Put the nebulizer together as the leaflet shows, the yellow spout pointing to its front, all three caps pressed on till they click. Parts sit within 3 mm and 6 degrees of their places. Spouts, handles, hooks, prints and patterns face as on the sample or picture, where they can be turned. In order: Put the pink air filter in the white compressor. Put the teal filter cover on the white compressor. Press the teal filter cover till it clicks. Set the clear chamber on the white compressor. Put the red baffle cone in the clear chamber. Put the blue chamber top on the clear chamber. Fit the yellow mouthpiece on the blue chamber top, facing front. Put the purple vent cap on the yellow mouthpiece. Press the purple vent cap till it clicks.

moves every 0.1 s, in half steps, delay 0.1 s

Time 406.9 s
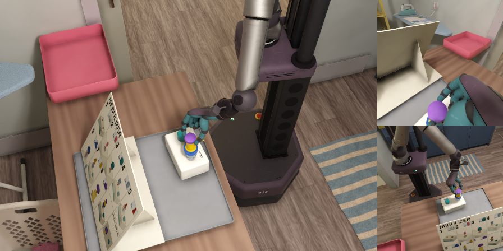C554 R498788445465584459426502567027t516516624i515572625m507544566r490542558l479541553e552681507

R534474477502500501500t500502500i500504500m500499505
R538488471502500504500m500500506
R535500476m500500505r500500502l500500502
R523514485
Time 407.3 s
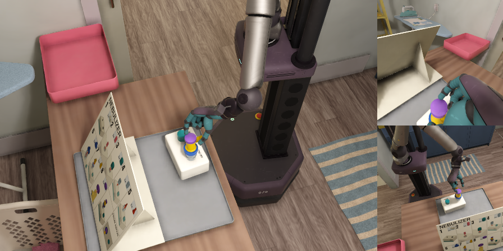C554 R502784442465584460426501567029t516516624i515577625m507543571r490542560l478541555e553680507

R512522494502500501500t499500500r500500502
R506530499r500500502l500500502
R504540501r500500502
R503544500i498499500r500500502
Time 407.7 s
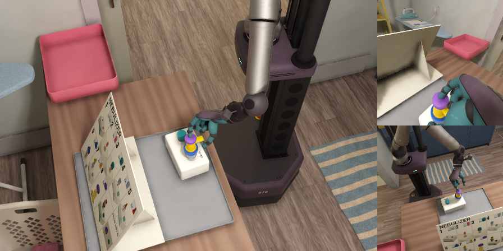C554 R505786440463584461426499567029t515516624i516578625m507544573r490542563l478541557e554682504

R504548498
R502548497r500499501l501499501
Ri495499501r500499501
Ri494498501
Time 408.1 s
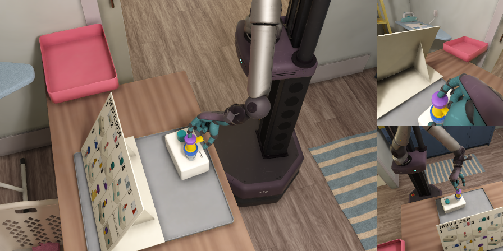C554 R505787440459583461427496568030t515516624i519579625m507544573r490542564l478540558e554683502

R498544499i493497501r500499501l500499501
Ri492495501
hold
R498536499t500493500i493503501m500500501
R498520499i492504500
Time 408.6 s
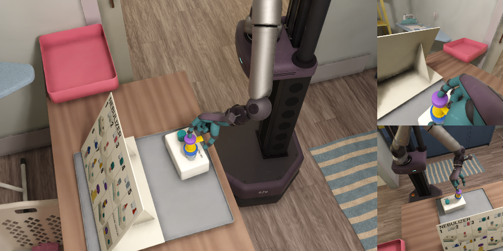C554 R506787440458582462427494568031t515516624i519580625m507544573r490540566l478539560e555684502

R499498504i492505500e498484520
R499474514i491503500
R509456539497500488500i491502499
R521444567498500489500
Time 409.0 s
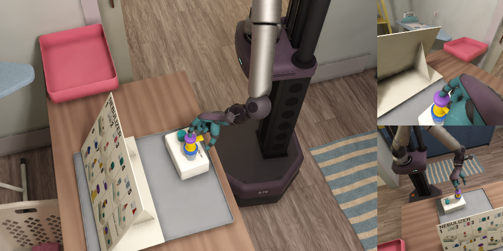C554 R506786440461584462426496567039t515510624i513584626m507543574r490540566l478539560e555682504

R528442584500500493500i500499499
R529450587502500494500i502499499
R523462574502500497500
R518472554i502500500
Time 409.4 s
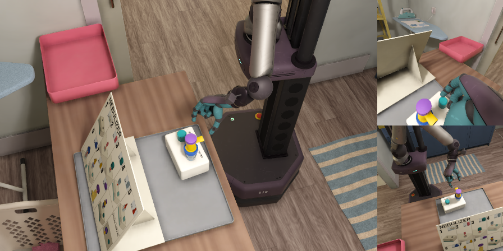C554 R510777451465585462426500567040t515509624i513584625m507543574r490540566l478539560e557674517

R513482537
hold
hold
R500500503501500498500
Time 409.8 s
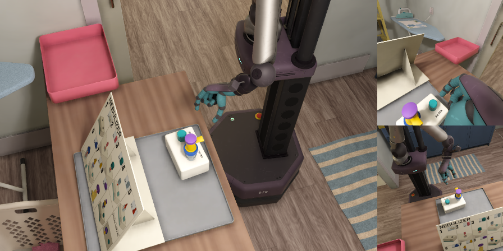C554 R512773458466586462426500567040t515509624i515585625m507543574r490540566l478539560e559670524

R500500503
hold
hold
hold
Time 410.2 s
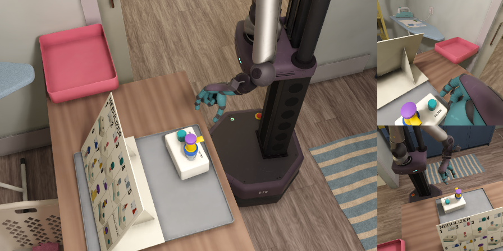C554 R512773458466587463426500567040t515509624i515585625m507543574r490540566l478539560e559670524

hold
hold
hold
hold
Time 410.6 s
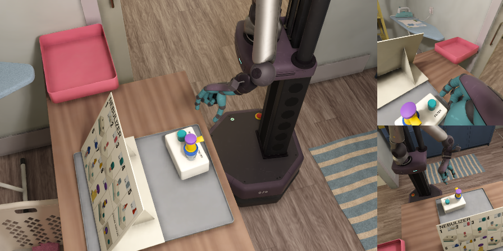C554 R512773458466587463426500567040t515509624i515585625m507543574r490540566l478539560e559670525

hold
hold
hold
hold
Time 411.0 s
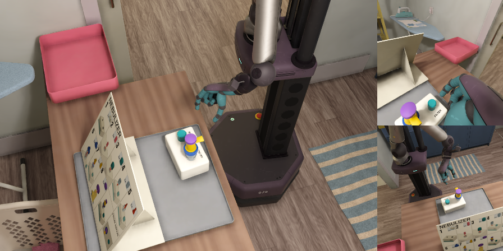C554 R512773458466587463426500567040t515509624i515585625m507543574r490540566l478539560e559670524

done
